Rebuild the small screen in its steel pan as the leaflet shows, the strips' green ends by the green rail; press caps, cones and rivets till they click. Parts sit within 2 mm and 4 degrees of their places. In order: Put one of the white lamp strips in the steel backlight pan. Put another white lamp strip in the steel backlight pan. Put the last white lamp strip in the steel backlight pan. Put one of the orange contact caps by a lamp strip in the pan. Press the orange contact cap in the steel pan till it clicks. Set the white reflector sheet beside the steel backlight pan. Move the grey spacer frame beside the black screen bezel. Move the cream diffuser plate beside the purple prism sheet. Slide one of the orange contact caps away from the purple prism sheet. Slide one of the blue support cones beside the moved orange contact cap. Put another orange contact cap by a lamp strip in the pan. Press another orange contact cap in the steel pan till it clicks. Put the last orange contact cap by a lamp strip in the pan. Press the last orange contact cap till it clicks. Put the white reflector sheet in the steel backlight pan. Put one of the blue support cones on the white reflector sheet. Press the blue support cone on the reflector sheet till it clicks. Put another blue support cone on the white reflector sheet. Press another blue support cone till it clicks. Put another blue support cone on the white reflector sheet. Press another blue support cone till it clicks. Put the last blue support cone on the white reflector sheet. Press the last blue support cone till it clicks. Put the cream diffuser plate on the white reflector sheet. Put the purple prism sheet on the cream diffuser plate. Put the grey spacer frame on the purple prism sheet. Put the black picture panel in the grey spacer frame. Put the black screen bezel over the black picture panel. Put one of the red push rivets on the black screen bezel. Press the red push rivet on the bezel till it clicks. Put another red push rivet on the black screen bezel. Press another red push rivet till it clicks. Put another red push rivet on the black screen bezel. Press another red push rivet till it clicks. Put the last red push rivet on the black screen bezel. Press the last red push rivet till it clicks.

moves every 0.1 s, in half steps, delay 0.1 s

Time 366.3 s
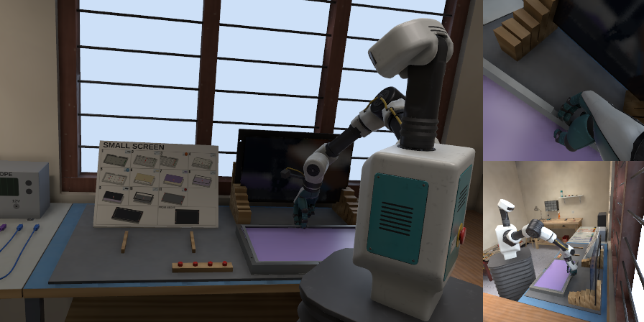C515 R568644591507592462484539591023t515528624i523566625m506566625r490541565l479539559e617532561

R500498498
hold
hold
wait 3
R503496497
hold
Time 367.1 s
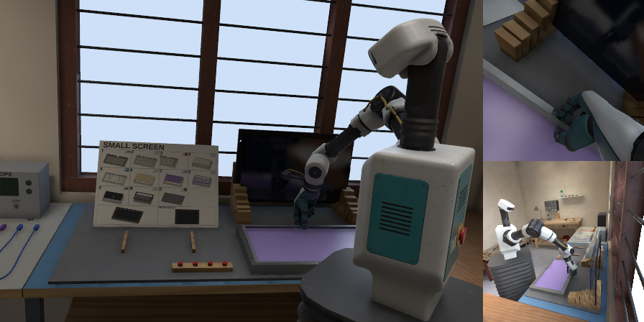C515 R568645592506594466484534593022t515528624i523566625m506566625r490540566l478539560e617532561

hold
hold
R499486496496500499500
R499480494494500499500
R502482492494500499500
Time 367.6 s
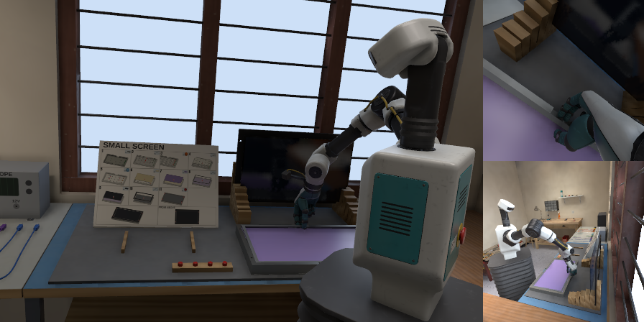C515 R568644591506594465484535592022t515528624i523566625m506566625r490540566l478539560e618532561

R502490490
hold
R501498494
R500498500
R499500504
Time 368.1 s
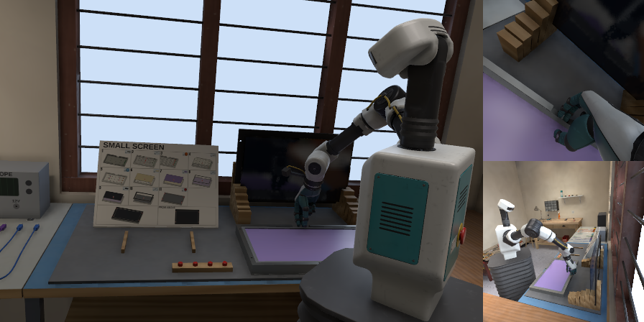C515 R568642590507593463484538591022t515528624i523566625m506566625r490540566l478539560e619531560

hold
hold
hold
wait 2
R500488500
R502478502
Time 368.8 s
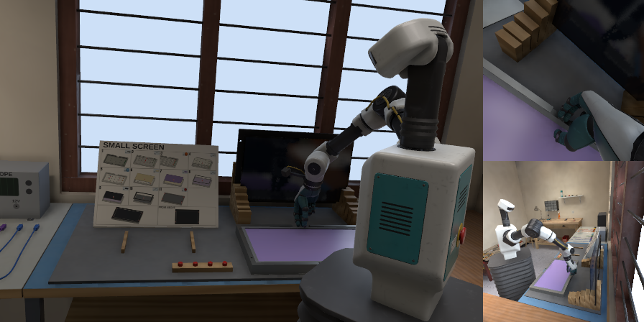C515 R568643591507593463484538591022t515528624i523566625m506566625r490540566l478539560e619532560

R502466502
R500456498
R501444496
R500430498
R500410502504500501500
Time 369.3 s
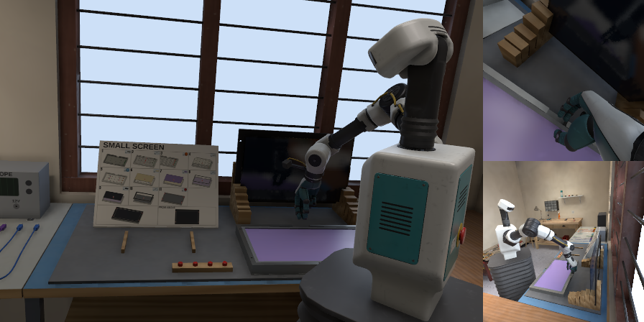C515 R568636592507593463484538591022t515528624i523566625m506566625r490540566l478539560e624529559

R500392510508500502500i500501500m500501500
R498390526516500502500t500505499i500499500m500498500r500500499l500500499
R499394543526498504500t500501500i500498500r500499500l501500500
R497406559534500505500t500504499i500499500m500499500r500500499l501500499
R496420565538500506500t500499500i500498500m500499500r500500501l501500500
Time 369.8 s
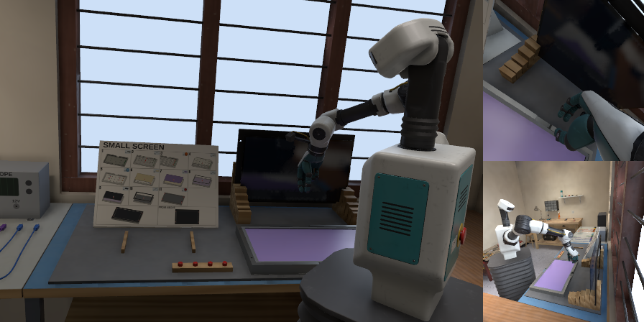C515 R568610598505596474484527595019t515531624i523565625m506564625r490540566l479539559e633522554

R497428571540500505500t500503500i500499500m500499500r500501500
R497430569542500505500t500499500i500498500r500500501
R497430569541500507500t500503500i500499500m500499500r500500499
R495430567541500507500t500499500i500499500r500500501
R495430567541500507500t500503500m500499500r500500499
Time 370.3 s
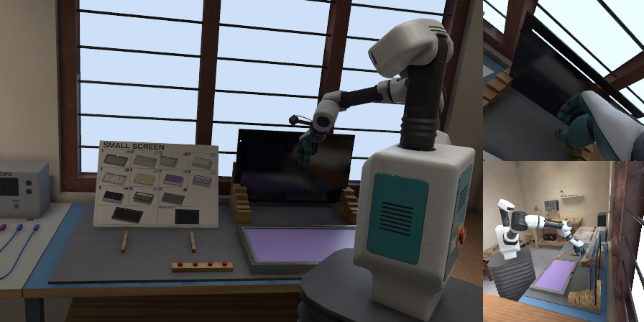C515 R567592617499600507483493598016t515532624i523563625m506563625r490540566l479539559e635517550

R495432567541500507500t500498500i500501500m500501500r500500501
R497434567539500507500t500503500i500499500m500499500r500500499
R498442563538500506500t500499500r500500501
R497458551530500505500t500503500r500500499
R498478536522500503500t501508498i500497499m500496499r500500498l500500498
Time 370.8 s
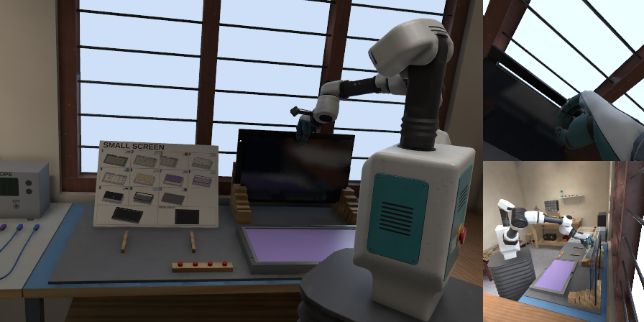C515 R565576636493591540484459590013t515534624i523562625m506562625r490540566l479539559e631512548

R498490516512500503500t501513496i499494498m500494498r500500497l500500497
R501494504506500501500t500496501i500500501m500500501r500500501l500500501
Rl500500502
Ri501503501
hold
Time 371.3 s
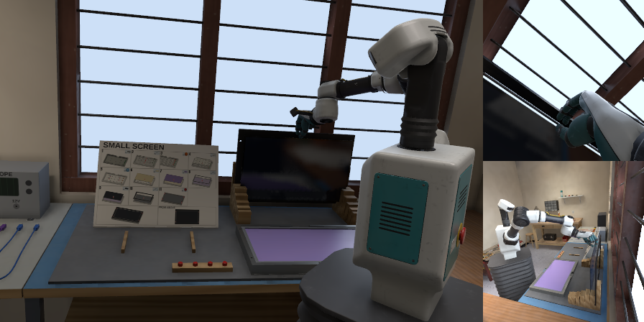C515 R565573642492587549485450585009t516536624i523561625m506560625r490540565l479539559e628512548

hold
R499510496
R501522496
R501528496
R501524496t500506500i500496500m500495500
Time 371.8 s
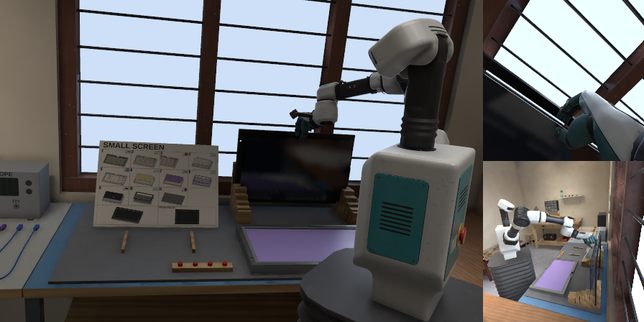C515 R565575641492587549485450585014t515532625i524561625m506561626r490540566l479539560e627512549

R500514498
R500502500t500506500i500495500m500494500
Rt500505500i500495500m500494500
Rt500505500i500495500m500494500
Rt500500499i500495500m500499499
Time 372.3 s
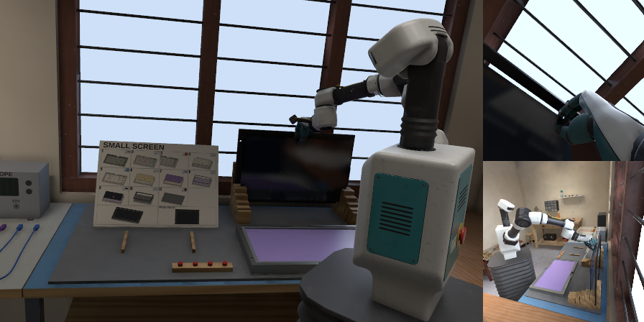C515 R565580642492587549485450585002t515538625i524556625m506555626r490540566l479539560e626513550

Rt500506498i499498499m500497498
Rt501512496i498497498m500495497r500500498l500500498
Rt501518494i498495497m499493496r500500497
Ri499494497m499492496l501500497
R501484496r500500497
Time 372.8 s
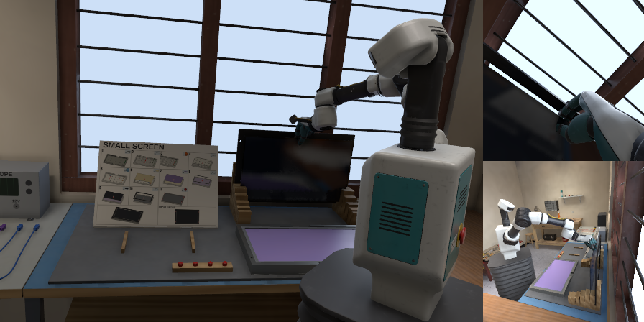C515 R565580642492587549485450586000t515540625i523554625m507554626r490540565l479539559e626513550

R501466496500500500500r500500497l501501497
R500452498494500499500r500500497
R500448500484500497500
R499448504476502497500r500500497l500500498
R499448506472502496500
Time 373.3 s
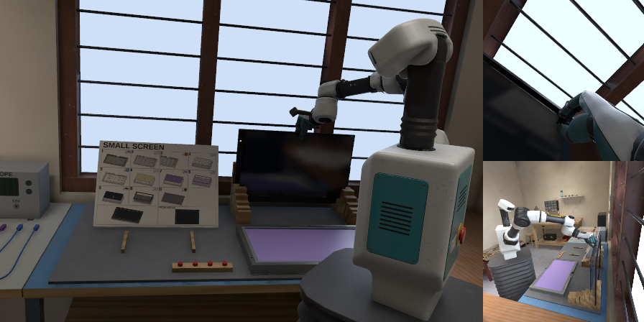C515 R565574642493589544484455588000t515540624i524554625m506553626r491540560l479540555e627512549

R499448504468500495500
R499450496466498495500r499501498l500501498
R502454474466498497500
R505468431472498498500
R510482398476498497500r500502499l500501499
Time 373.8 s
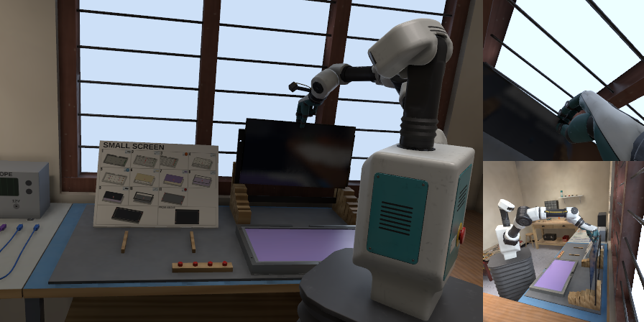C515 R565564643497598521484479596000t515541624i524554625m506553626r490540557l479541552e624511549

R516492383478500497500
R516498383478500497500
R513508384479500495500
R513516388477500495500
R511522388477500495500
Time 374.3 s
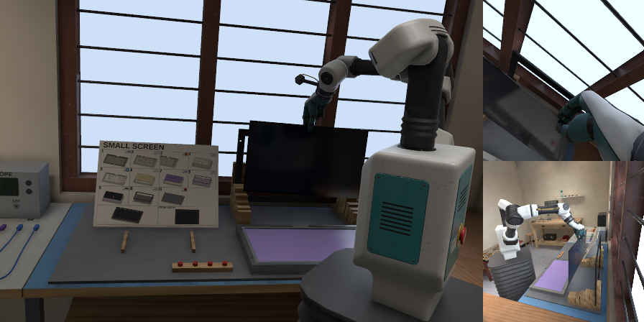C515 R568563614500600499483501598000t515541624i524554625m506552625r490542556l478542551e637508543

R511524388477500495500
R511526388477502495500
R511526388476502497500
R511526388476500497500
R511526388474500496500
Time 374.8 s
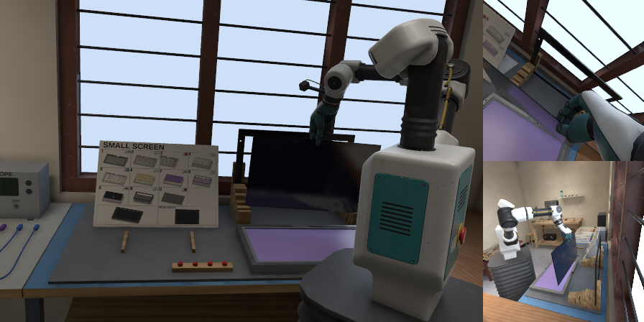C515 R571570586503598480484521597000t515540624i524554625m506552625r490542556l478542551e647510540

R511526388475500494500
R509524393477500495500
R510522402479500495500
R507520411480502496500
R506518426484502497500
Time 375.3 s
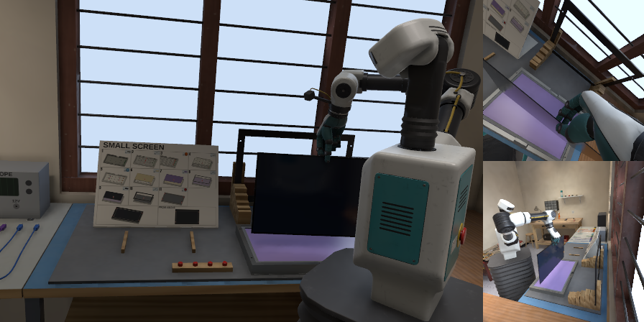C515 R574577559507592461485539591000t515540625i524554625m506553625r490542556l478542551e653516540

R503512439486500497500
R502508455490500500500
R501504469492500498500
R500500484496500499500
R498496489
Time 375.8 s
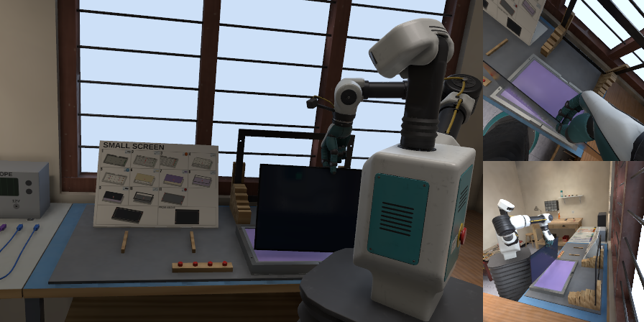C515 R576581545508587452486549586000t516540625i524554625m506553625r490542556l478542551e655519541

R498496491498500500500
R498496491
R499496494498500500500
hold
hold
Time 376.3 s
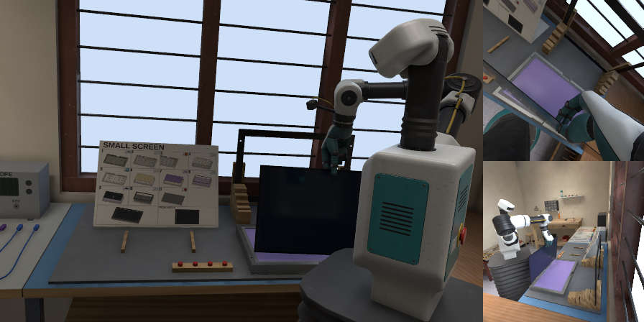C515 R576581543508587451486550586000t515540625i524554625m506553625r490542556l478542551e655518541

hold
hold
hold
hold
hold
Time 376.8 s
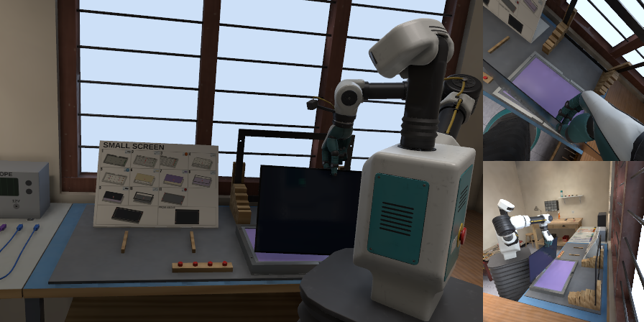C515 R576581543508587451486550586000t516540625i524554625m506553626r490542556l478542551e655519541

hold
hold
hold
R494494499
hold
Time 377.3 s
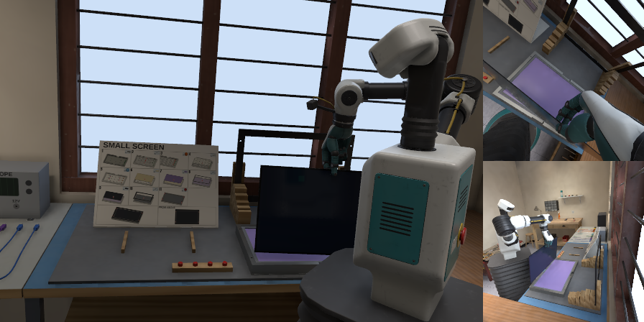C515 R576581543508587451486550586000t516540625i524554625m506553626r490542556l478542551e655519541

hold
hold
hold
R498498498500498500500
R500500498
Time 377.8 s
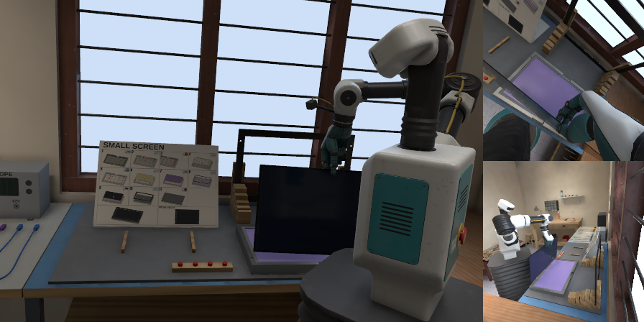C515 R576581543508587451486550586000t515540625i524554625m506553626r490542556l478542551e654518541

R500502498500496500500
R500502500500494500500
R498504500498494500500
R498504498498496500500
R498502498500496500500
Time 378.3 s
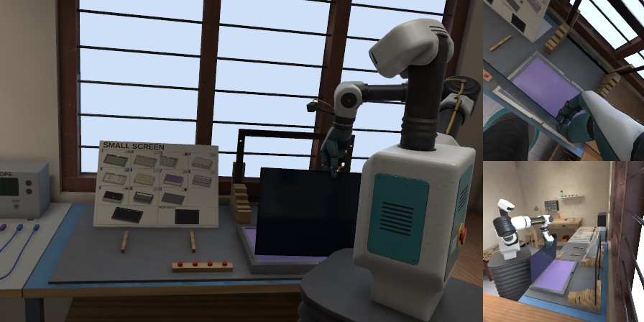C515 R576583544510587451483550585000t516540625i524554625m506553626r490542556l478542551e655520542

R500498498
R498496498500498500500
hold
hold
hold
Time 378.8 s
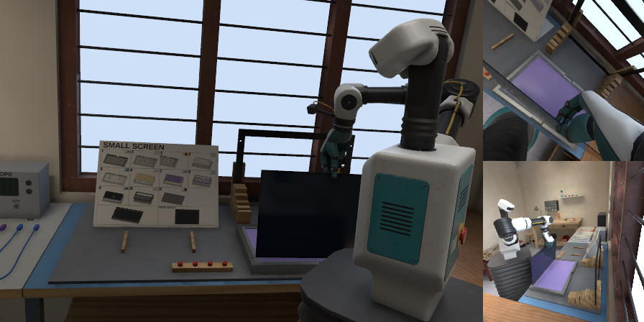C515 R576584544511587451481550585000t516540625i524554625m506553626r490542556l478542551e655522543

hold
hold
hold
R494498499500498500500
R490502498500496500500
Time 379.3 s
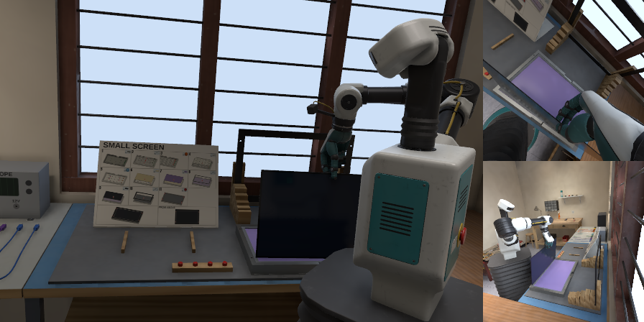C515 R576584544511587451481550585000t515540625i524554625m506553626r490542556l478542551e655522543

R495504497
R500504498
R503502503
R502502509
R497500514
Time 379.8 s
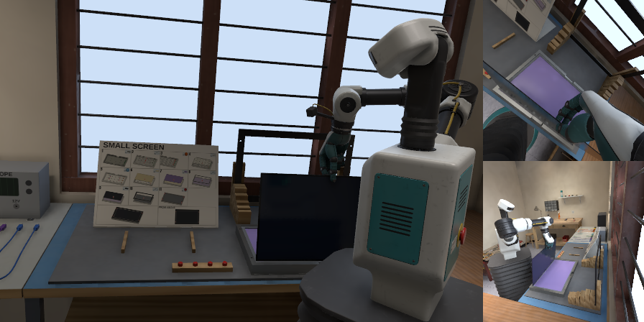C515 R576586544512587452480550584000t516540625i524554625m506553626r490542556l478542551e655523544

R493500513
R494500507
hold
hold
hold
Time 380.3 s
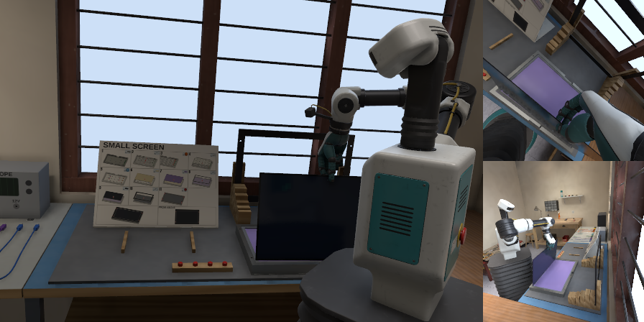C515 R576587547512587451480550584000t516540625i524554625m506553625r490542556l478542551e654523545

R497496497
hold
hold
R495504515496500499500
R492510535494502499500i498495499m500494498r500501500
R489522557490504498500
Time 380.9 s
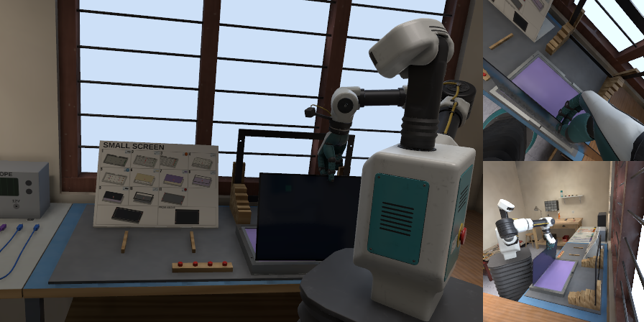C515 R575587548512586451480551584000t515540625i524554625m506553625r490542556l478542551e653523545

R487530569488504497500
R485542579486504497500
R484552582486504497500
R484562580482504496500
R485570575480504496500m499493496
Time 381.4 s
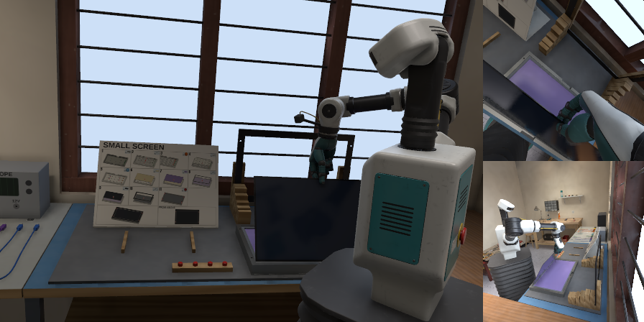C515 R572596565512580441484560578000t515541624i523554625m507553626r490543556l478542551e644523550

R487578567479504495500
R487586561478504497500
R489592551482504498500
R491594541486502499500
R492592529i499493497m499491496
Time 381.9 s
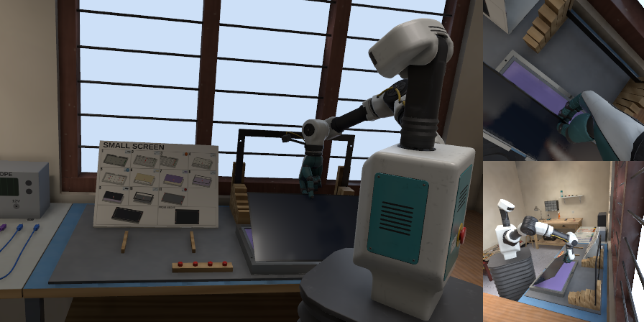C515 R569616583513567427489574566000t514542624i523555626m507554626r490543556l478542551e622527558

R493590521498500500500
R495578511504502501500
R497564505508502502500t503511496m499489495
R496546499509500504500
R497530495510500502500
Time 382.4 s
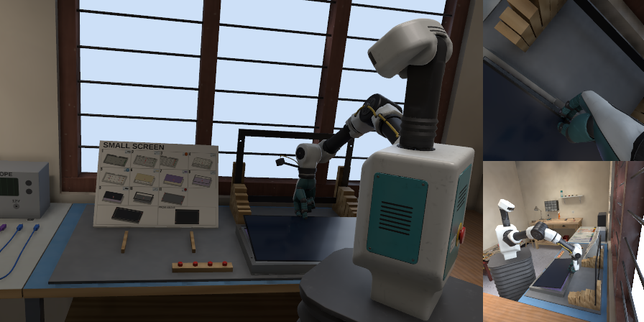C515 R568638590513566426489575565000t514544623i524557626m506555627r490543556l478542551e610539563

R497514495
hold
R500500498t503511496m500491495
hold
hold
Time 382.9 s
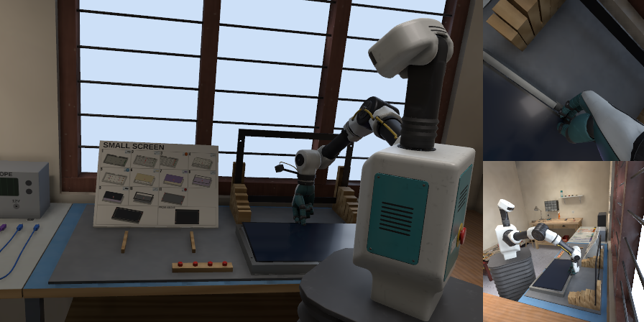C515 R568642590513569428489573568000t514542624i524557626m506554627r490543556l478542551e608540563

R501498496510500502500t502506498i499496499m499495498
R501494496518500504500t500501500i500501500m499500500
R501492496523500505500t500498500i500503500m499503500
R501494496523500505500t500496500i500504500m500504500
R501494496523500505500t500490500i500510500m500511499r500499502l500499501
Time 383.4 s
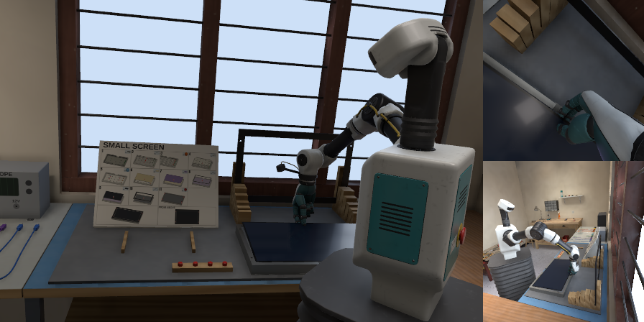C515 R568642590512575435488566574002t514541624i524558626m506556627r490543556l478542551e612538563

R501494496523500505500t501487500i500511499m500512498r500500504l501497503
R499496496523500505500t501487500i500512500m500512498r500499504l500499504
R499498494524500503500t501495500i500510500l500499503
R499500494522500503500t500500501i500504500m501503499r500497504l500501504
R499500496521500505500i500496501m500497501r500498504l501499504
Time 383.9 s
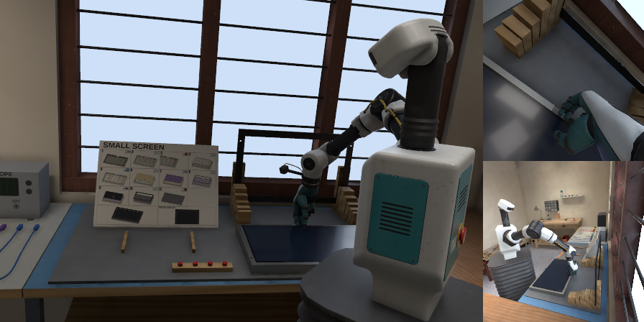C515 R568642591509588453485548586030t515526624i523572625m506570624r490542560l478540555e617534561

R500502498521500505500i500494500m500495501r500499505l501499504
R500500498520500502500t500501500i500494500r500500502
R500500498514500501500r500500502
hold
hold
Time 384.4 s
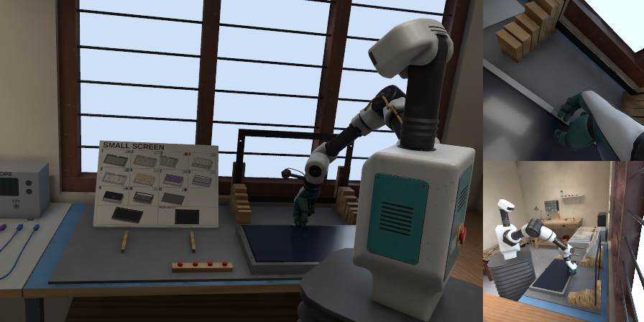C515 R567644591506594467484534593022t515528625i523566625m506566625r490540566l479539559e618531560

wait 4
R503494497
hold
R503496497
hold
hold
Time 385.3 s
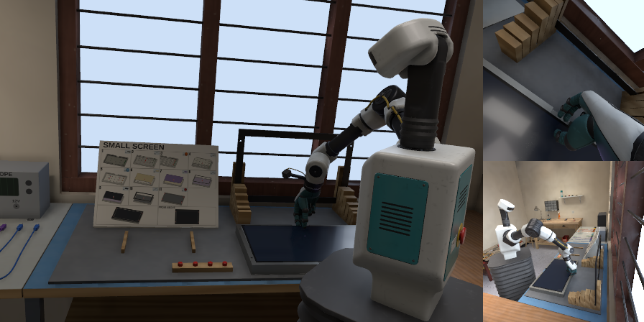C515 R568644591506594467484534593022t515528625i523565625m506565625r490540566l479539559e618531560

hold
R501492496496500499500
R501488496492500498500
R501488494
R502494490
R503496488
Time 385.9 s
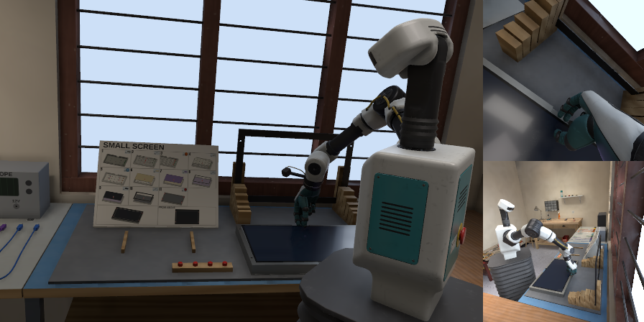C515 R568643591507593463484537591022t515528625i523565625m506565625r490540566l479539559e619531560

hold
R500498498
R499500504
R499500504
hold
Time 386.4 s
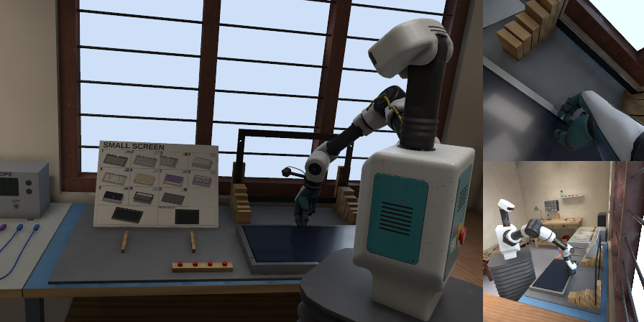C515 R568643591507593463484537591022t515528625i524566625m506566625r490540566l479539559e619531560

hold
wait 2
R491496494
R481498492
R484498490
R494496489
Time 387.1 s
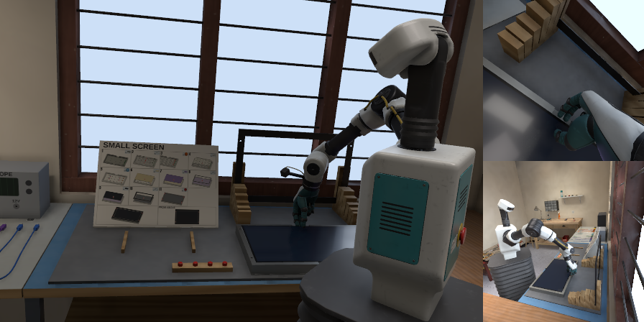C515 R566643590507593463484537591022t515528625i524566625m506566625r490540566l479539559e616531560

R503496488
R505496489
hold
hold
R500498498i500498500m500498500
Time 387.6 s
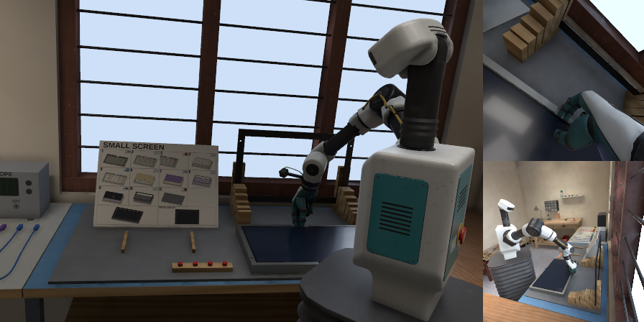C515 R566643589506593463484537591023t515528625i524567625m506567626r490540566l479539559e616530560

R500498502
R499498506i500498500
R498498508i500498500
Ri500500499
Ri500501500
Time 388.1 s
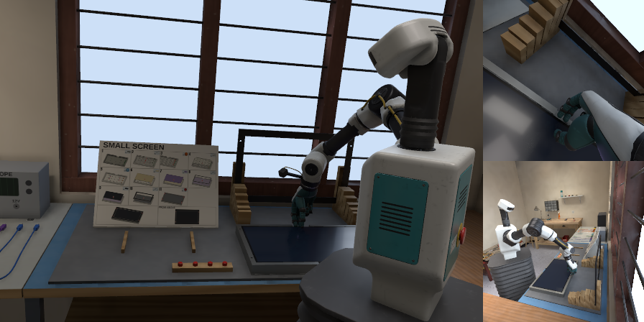C515 R565643591507593463484537591021t515528625i524565626m506565625r490540566l479539559e615531560

Rm500501500
hold
hold
R500488500
R500480502
R500466502
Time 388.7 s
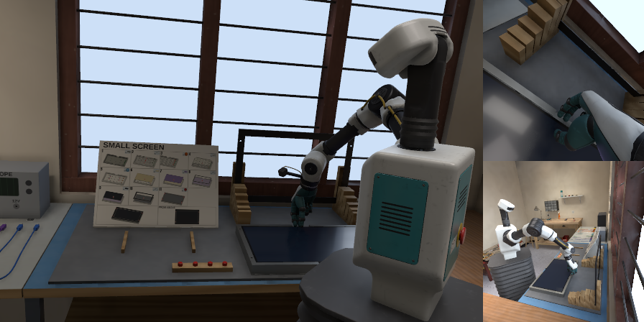C515 R565642591507593463484537591022t515528625i524566626m506566626r490540566l479539559e615531560

R500458498
R501446496
R501436496
R501416496
R501396496
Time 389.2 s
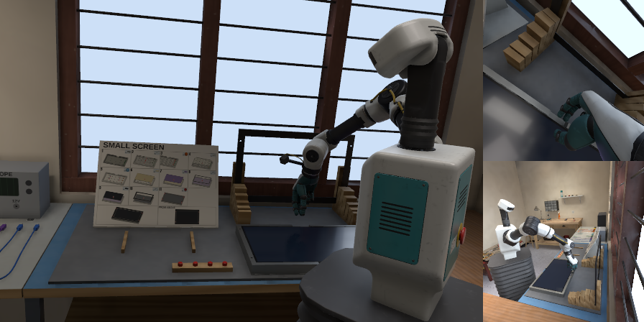C515 R565630592506593463484537591022t515528625i524566626m506566626r490540566l479539559e621527558

R501384496
R500380500
R499386512504500501500
R499390531510500500500
R498404553516500502500
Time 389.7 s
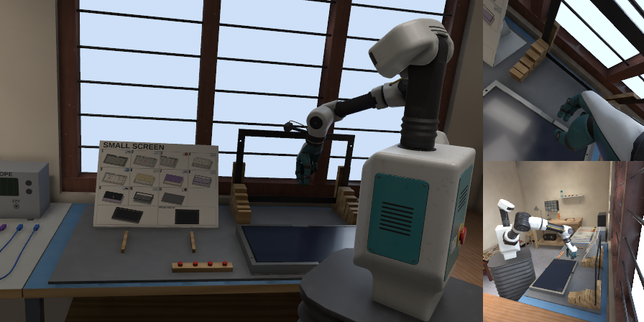C515 R565605593506593464484536592022t515528625i524566626m506566626r490540566l479539559e631519552

R499418571522500503500
R499432586526500504500
R500438594530500505500
R497442596532500505500
R498444594532500505500t500499500
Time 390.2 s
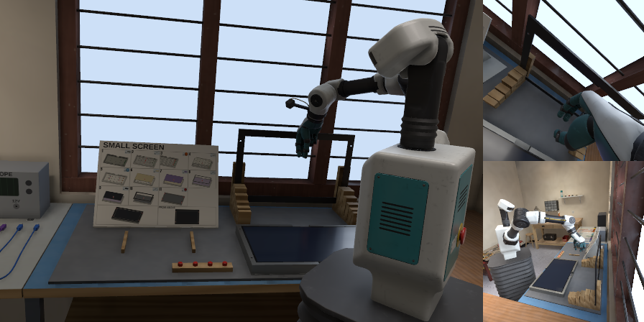C515 R565586612503598483483518597022t515528625i524566626m506566626r490540566l479539559e629513549

R498442594531500507500
R500444594529500507500
R500446592530500505500
R499452588530500505500i500501500m500501500
R499466569524500503500
